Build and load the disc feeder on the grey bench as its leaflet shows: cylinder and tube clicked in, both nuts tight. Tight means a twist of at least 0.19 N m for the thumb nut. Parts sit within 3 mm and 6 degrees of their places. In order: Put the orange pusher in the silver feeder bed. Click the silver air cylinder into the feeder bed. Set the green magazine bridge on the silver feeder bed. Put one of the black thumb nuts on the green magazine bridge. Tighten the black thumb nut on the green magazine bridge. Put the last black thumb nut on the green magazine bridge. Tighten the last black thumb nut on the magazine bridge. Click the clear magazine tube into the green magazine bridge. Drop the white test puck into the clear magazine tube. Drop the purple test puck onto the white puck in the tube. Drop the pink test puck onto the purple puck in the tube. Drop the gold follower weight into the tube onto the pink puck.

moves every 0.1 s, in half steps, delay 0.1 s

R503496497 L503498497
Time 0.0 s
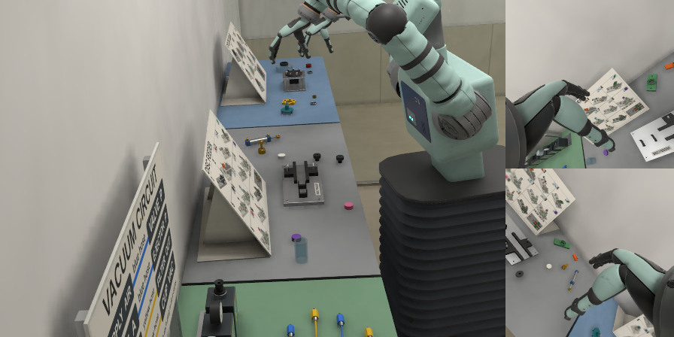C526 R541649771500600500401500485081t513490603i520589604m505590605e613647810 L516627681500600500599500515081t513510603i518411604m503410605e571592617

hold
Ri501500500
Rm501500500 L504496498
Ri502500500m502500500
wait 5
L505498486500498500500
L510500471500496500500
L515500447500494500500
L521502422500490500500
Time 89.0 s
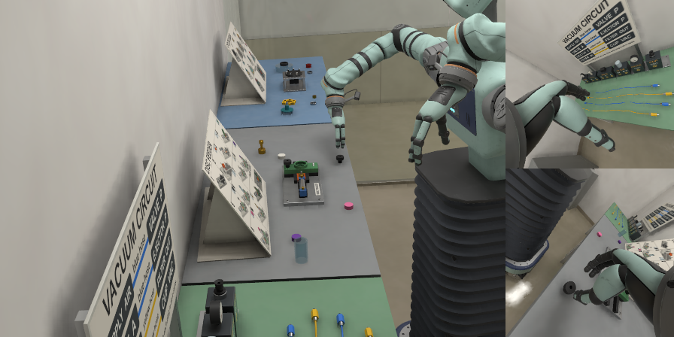C526 R555715733500600500492500400037t513514605i520564605m505564605e615646785 L571624509500600500572500569081t513510603i518411604m503410605e660596535

B500513481
B500522466
L505502488500500500500 B500530454
B501538444
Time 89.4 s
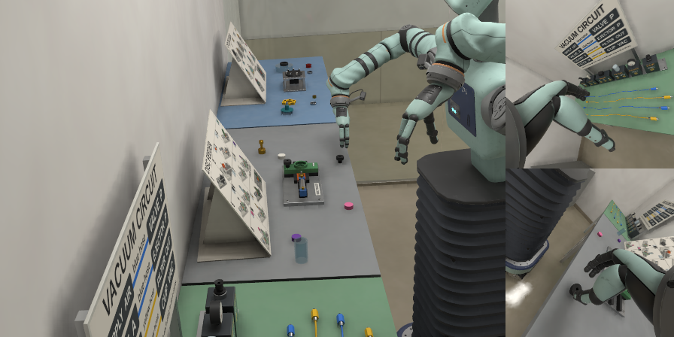C526 R562716733500600500485500401037t513514605i520564605m505564605e629646779 L561623510500600500577500563081t513510603i518411604m503410605e650596526

B501543436
L500500497 B501547430
B502548427
B502547428
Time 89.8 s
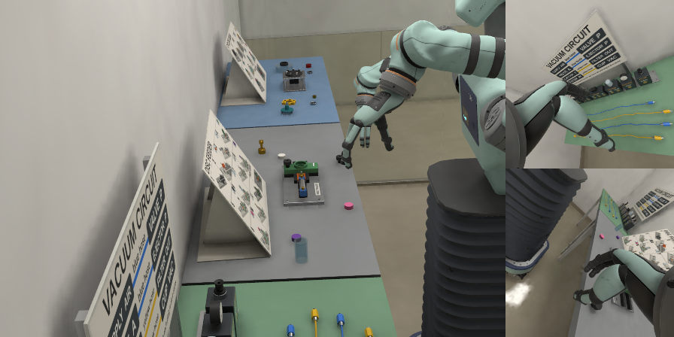C526 R582715729500600500465500406037t513514605i520564605m505564605e657646760 L536624510500600500588500547081t513510603i518411604m503410605e625596509

B501545432
B501541438
B501535447
B500528458
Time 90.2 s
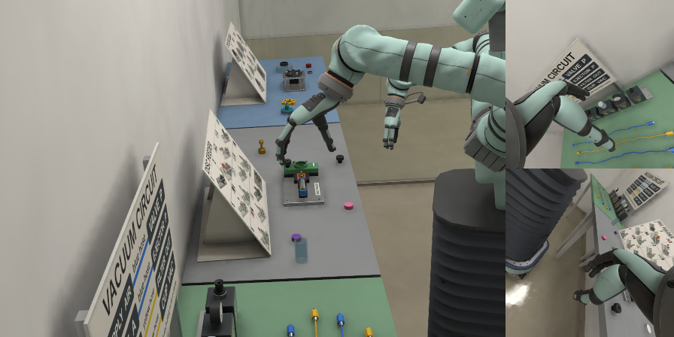C526 R598715723500600500449500414037t513514605i520564605m505564605e675646743 L514624515500600500595500530081t513510603i518411604m503410605e605596500

B500520471
B500510485
hold
hold
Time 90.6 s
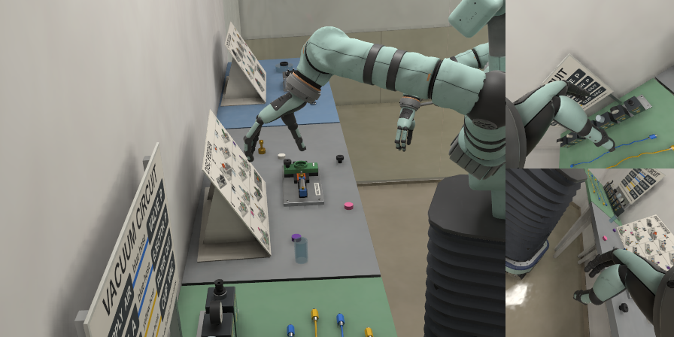C526 R606715718500600500441500419037t513514605i520564605m505564605e685646732 L502624520500600500598500521081t513510603i518411604m503410605e592596496

hold
hold
hold
B500499501
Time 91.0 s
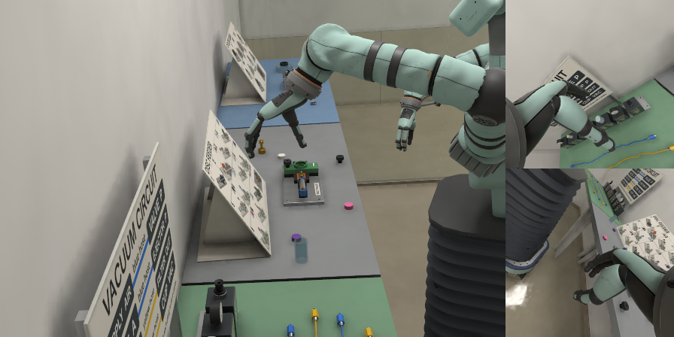C526 R606715719500600500441500419037t513514605i520564605m505564605e685646732 L503623521500600500598500521081t513510603i518411604m503410605e592596496

B502494510
B507484525
B511474541
B514466554
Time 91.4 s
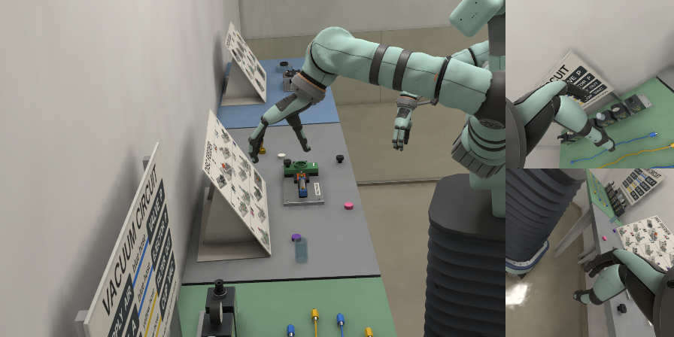C526 R602714720500600501444501417037t513514605i520564605m505564605e680646737 L506624517500600501597500525081t513510603i518411604m503410605e596596498

B517461563
B519459566
B518459566
B516462561
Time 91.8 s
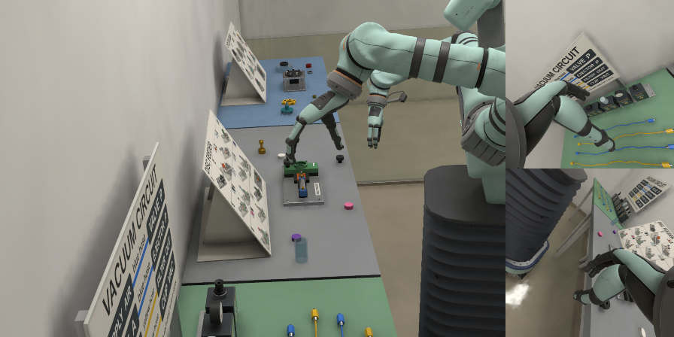C526 R577715730500600500462500407037t513514605i520564605m505564605e646646764 L525623513500600500590500544081t513510603i518411604m503410605e620596512

B514468551
B510476538
B506486522
hold
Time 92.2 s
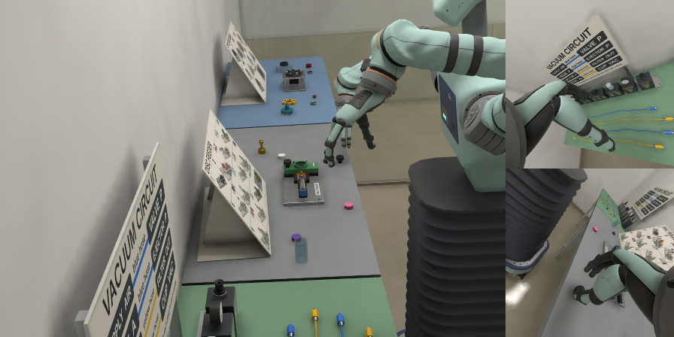C526 R560716733500600500475500403037t513514605i520564605m505564605e629646773 L536623511500600499583500555081t513510603i518411604m503410605e629596520

hold
hold
hold
hold
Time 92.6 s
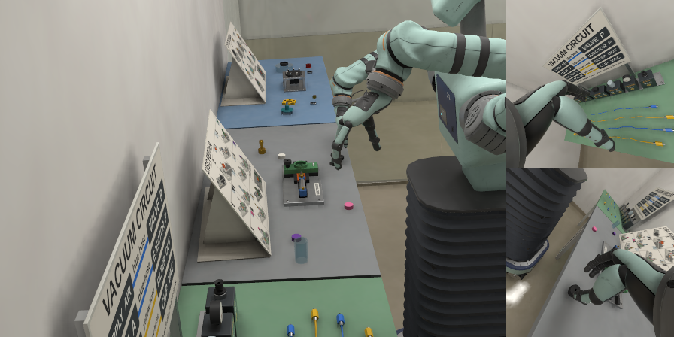C526 R559715732500600500476500403037t513514605i520564605m505564605e626646774 L538624509500600500582500557081t513510603i518411604m503410605e630596521

hold
hold
hold
hold
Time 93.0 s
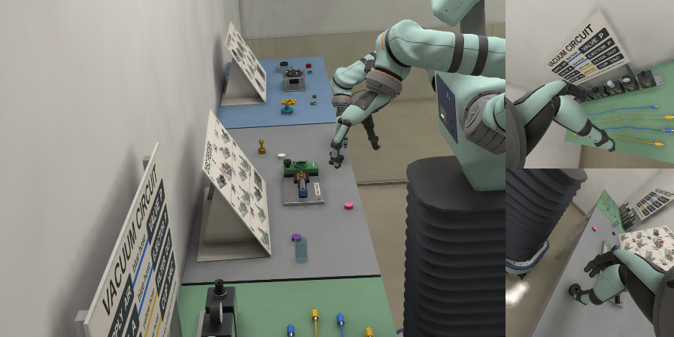C526 R558715733500600500476500403037t513514605i520564605m505564605e626646774 L538624510500600500582500557081t513510603i518411604m503410605e630596521

R500502497
R496512499
R490524499
R486530498
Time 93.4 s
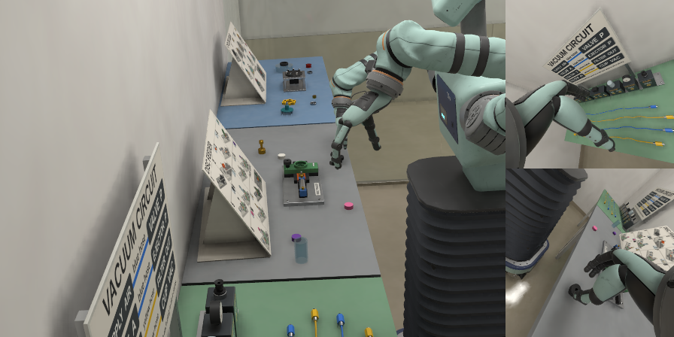C526 R558717732500600500476500403037t513514605i520564605m505564605e626647774 L538624510500600500583500557081t513510603i518411604m503410605e630596521

R489524498
R494514498
hold
R501498499
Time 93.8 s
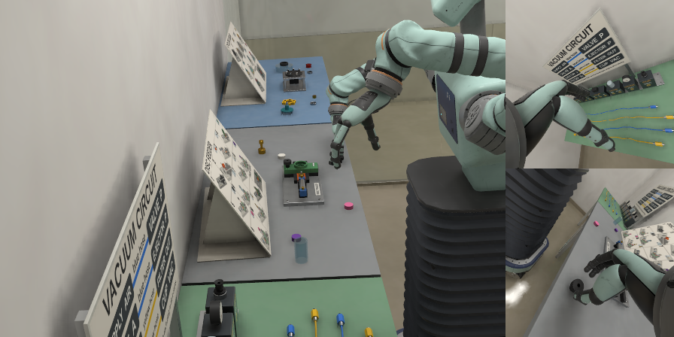C526 R555723732500600500476500403037t513514605i520564605m505564605e624654774 L538624510500600500583500557081t513510603i518411604m503410605e630596521

hold
hold
R500508500
R499520501t500504500i500497500m500497500
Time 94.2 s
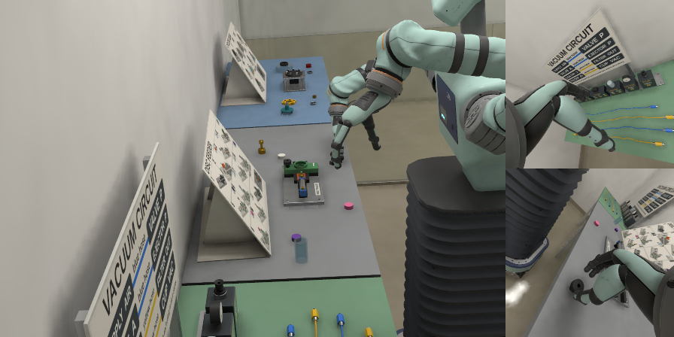C526 R555723732500600500476500403037t513514605i520564605m505564605e623655774 L538624510500600500582500557081t513510603i518411604m503410605e630596521

R500522503t500506500i500495500m500495500
R501520501t500506500i500495500m500495500
R501512501t500505500i500495500m500495500
Rt500505500i500495500m500495500
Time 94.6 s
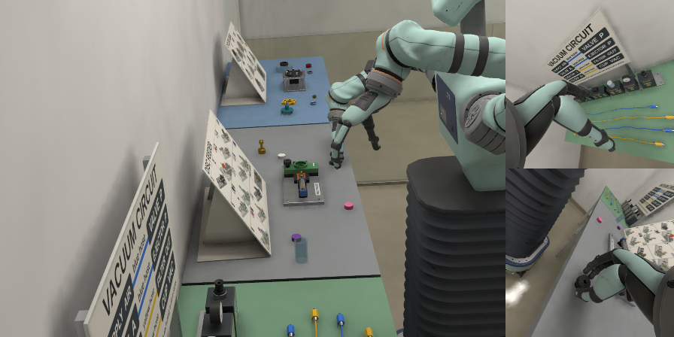C526 R555728732500600500476500403026t513521605i520559605m505558605e623659773 L538624510500600500583500557081t513510603i518411604m503410605e630596521

R501498499t500505500i500495500m500495500
R501498499t500505500i500495500m500495500
Rt500500499i500499500
Rt500505498i499498499m500498499
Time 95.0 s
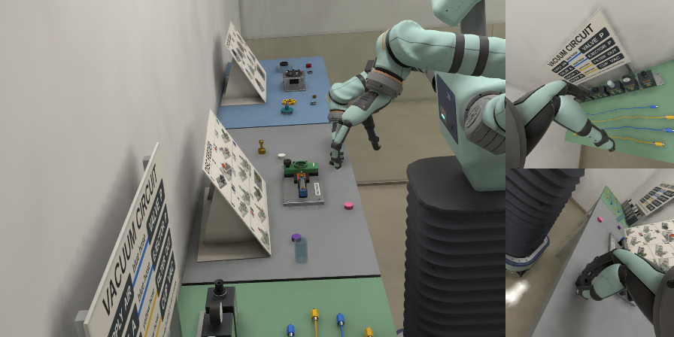C526 R555728732500600500476500403020t513522605i520555606m505554606e623659773 L538624510500600500582500557081t513510603i518411604m503410605e630596521

Rt501510497i499496498m500497498
Rt501514497i499494499m500496498
R501496499t501512497i499494499
R500484497
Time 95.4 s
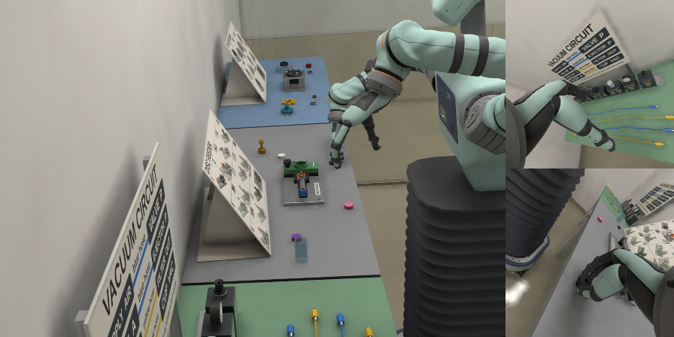C526 R555728732500600500476500403018t513524604i520555606m505554605e623659773 L538624510500600500583500557081t513510603i518411604m503410605e630596521

R494472492500496500500i499494498m500495498
R476460476500488500500
R458450457500482500500
R438450440500474500500
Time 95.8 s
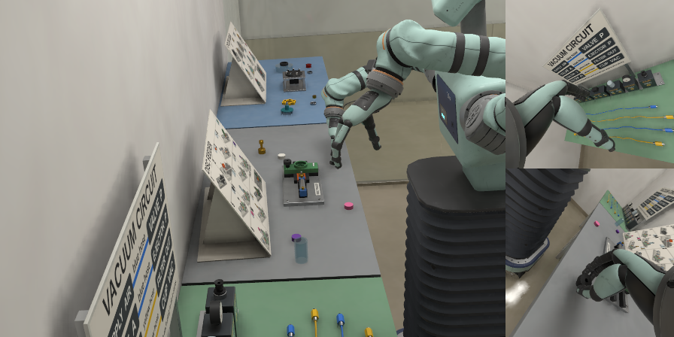C526 R551722728500600500482500402018t513524604i520555605m505554605e620658773 L538624510500600500582500557081t513510603i518411604m503410605e630596521

R425454428499470501500
R429464429499470501500
R440474438500474500500
R459490458500482500500
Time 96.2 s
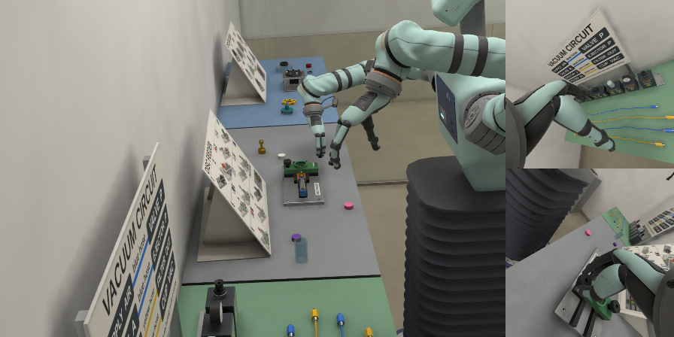C526 R535714714500600500504500400018t513524604i520555605m505554605e600664767 L538624510500600500582500557081t513510603i518411604m503410605e630596521

R480502477500490503500
R495504490
hold
hold
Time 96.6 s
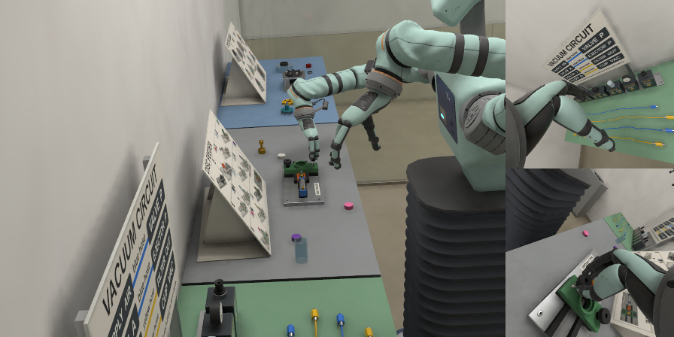C526 R531714709500600500511500401018t513524604i520555605m505554605e591667762 L538624510500600500583500557081t513510603i518411604m503410605e630596521

hold
hold
R501498501
R502498504501500501500t500510497
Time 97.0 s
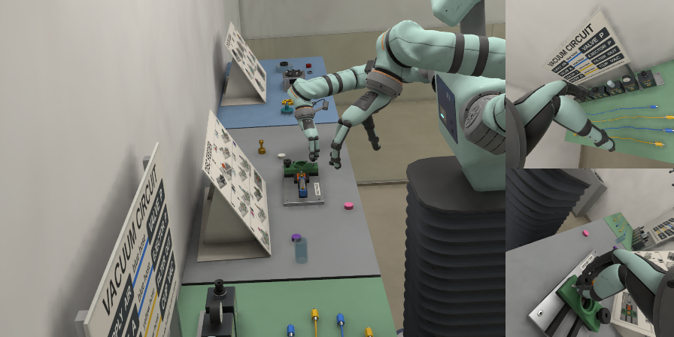C526 R531714709500600500511500401018t513524604i520555605m505554605e591667762 L538624510500600500582500557081t513510603i518411604m503410605e630596521

R502498504
R503500503500500503500
hold
R501500501501500501500
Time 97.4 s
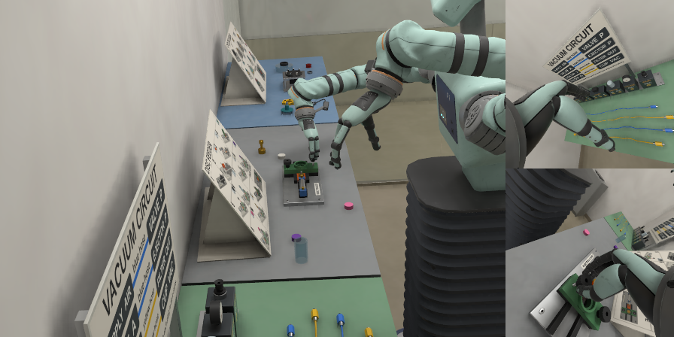C526 R531715710498600500511501401018t513524604i520555605m505554605e592668762 L538624510500600500582500557081t513510603i518411604m503410605e630596521

R501504501
R503506500
R503506500
R503506500
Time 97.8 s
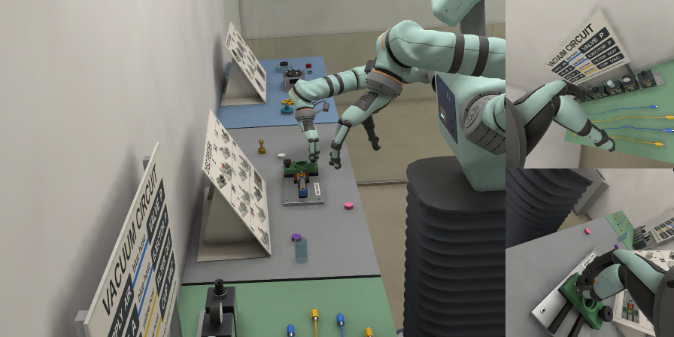C526 R531716710498600501511501401018t513524604i520555605m505554605e592668762 L538624510500600500582500557081t513510603i518411604m503410605e630596521

R503508500
R501508501
hold
hold
